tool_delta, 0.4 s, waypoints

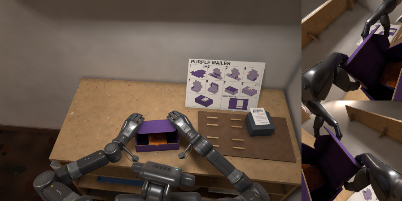R 65 1084 733, -28 66 70, -54 -71 45, 61, tips 15 9 124, 21 85 126, 4 85 125, -13 86 122, -27 85 110. L -116 1085 725, 21 66 72, -49 71 -50, 61, tips 15 -9 124, 21 -86 125, 4 -85 125, -12 -86 122, -27 -88 109. Base. Camera 1241, -4 77 63, 100 5 0

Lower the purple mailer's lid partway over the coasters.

R509478503485493485499t501500500i500499499m500500499r500500500l499504499 L509523503516494515499t502499500i500500500m500501500r500500500l500500499 B500500500
